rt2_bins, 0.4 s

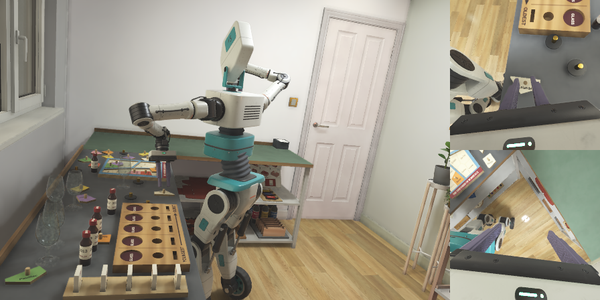R 281 -373 423, 0 0 -100, 0 -100 0, 128. L 180 331 53, -39 22 -89, 49 87 0, 31. Base. Camera -868 1524 614, 51 -83 -22, -83 -54 13

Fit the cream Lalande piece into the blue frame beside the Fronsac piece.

0 128 128 128 128 128 128 0 128 128 112 128 128 128 193 128 128 128
